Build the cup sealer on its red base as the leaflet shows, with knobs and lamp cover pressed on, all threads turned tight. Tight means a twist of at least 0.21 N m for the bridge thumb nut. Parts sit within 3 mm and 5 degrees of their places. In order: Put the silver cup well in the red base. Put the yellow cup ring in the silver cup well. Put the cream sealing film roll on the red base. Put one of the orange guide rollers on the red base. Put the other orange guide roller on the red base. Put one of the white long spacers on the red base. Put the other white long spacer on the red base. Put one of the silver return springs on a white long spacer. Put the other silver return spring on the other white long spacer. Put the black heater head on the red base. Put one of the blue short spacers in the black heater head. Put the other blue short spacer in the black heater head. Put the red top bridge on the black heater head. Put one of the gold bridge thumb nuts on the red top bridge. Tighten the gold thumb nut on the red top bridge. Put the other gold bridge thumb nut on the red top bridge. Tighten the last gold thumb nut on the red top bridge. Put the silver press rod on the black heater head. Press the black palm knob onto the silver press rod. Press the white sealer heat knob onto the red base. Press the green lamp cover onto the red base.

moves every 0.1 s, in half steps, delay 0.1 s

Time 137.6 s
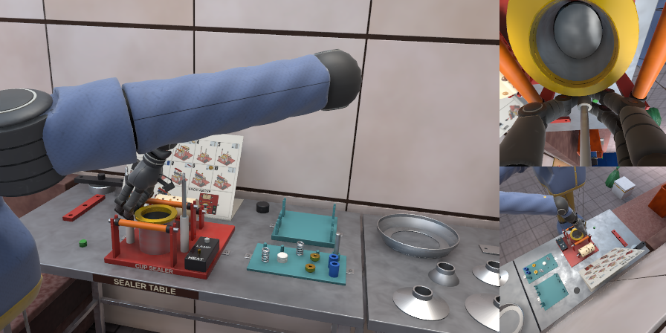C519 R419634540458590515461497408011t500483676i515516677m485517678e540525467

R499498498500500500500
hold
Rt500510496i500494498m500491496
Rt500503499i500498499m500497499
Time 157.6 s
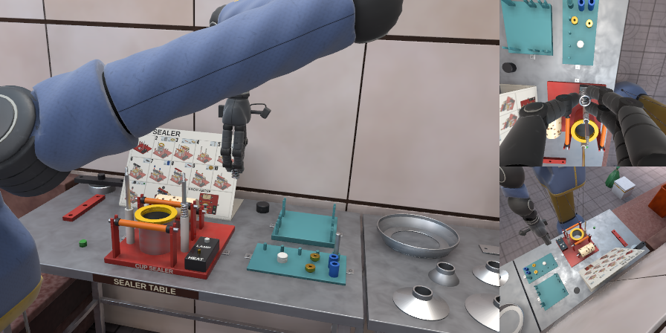C519 R490588528501600501478501402008t500484676i515515678m485515678e541487434

R403466514e469464548
R399472516e466464552
R399474516e465466553
R398474514e463470554
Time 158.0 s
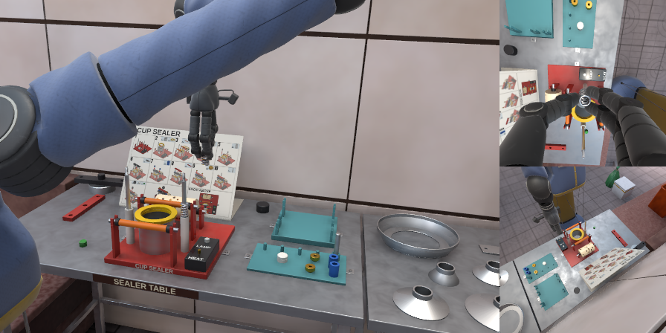C519 R469581532501600501478501402008t500484676i515515678m485515678e532477446

R398474514e460472553
R397476517e459472554
R399480516e455474557
R396484516e455478559
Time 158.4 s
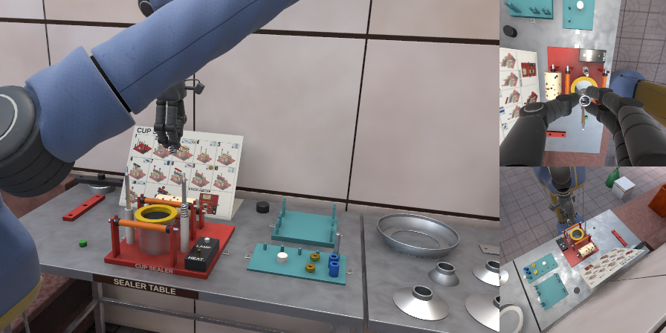C519 R447577535501600501478501402008t500484676i515515678m485515678e520469459

R396492516e451482561
R397502517e451488564
R405522515e457502567
R418544512e464516567
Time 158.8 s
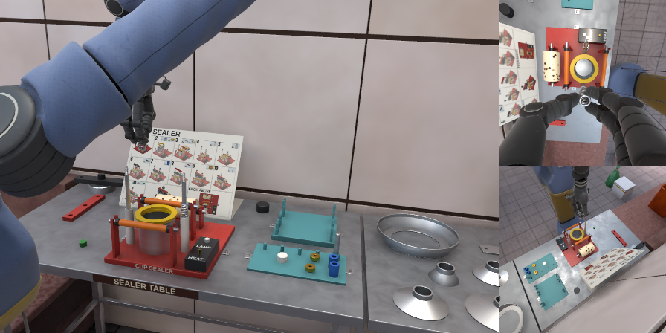C519 R425578538501600500478501402008t500484676i515515678m485515678e508465474

R448550507
R476540503
R493522500
hold
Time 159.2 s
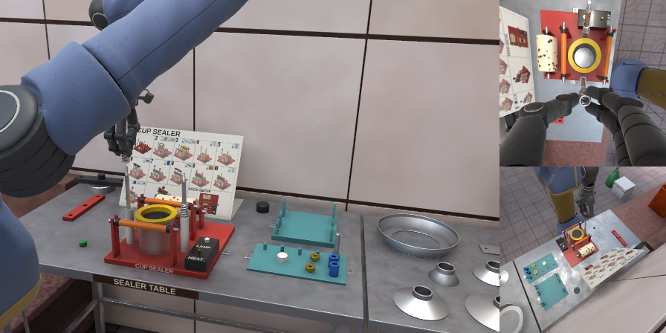C519 R418587540501600500478500402008t500484676i515515678m485515678e504468481

hold
hold
hold
R498510501496500500500
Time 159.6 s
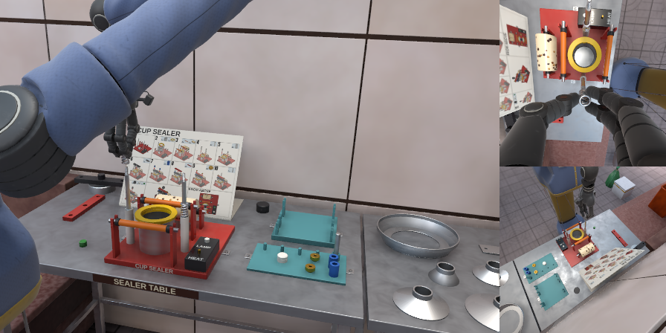C519 R417587540500600501478501402008t500484676i515515678m485515678e504468482

R498522504491500501500
R498528504
R497528499499500498500
R498522497
